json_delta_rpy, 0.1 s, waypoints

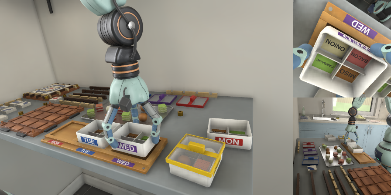R 319 -52 908, -1 0 -100, -25 97 0, 94, tips 0 -56 147, 48 26 147, -48 26 147. Base. Camera 63 -368 1146, 66 67 -34, 68 -73 -11

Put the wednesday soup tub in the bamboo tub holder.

{"arm": {"position": {"x": -0.6, "y": -0.9, "z": -4.2}, "grip": 0.55, "thumb": {"thumb_x": 0.0, "thumb_y": 2.4, "thumb_z": 0.0}, "index": {"index_x": -7.4, "index_y": -2.4, "index_z": -0.1}, "middle": {"middle_x": 7.2, "middle_y": -2.4, "middle_z": -0.1}}, "base": {"forward": -0.1, "left": 0.2, "turn_left": 0.0}}
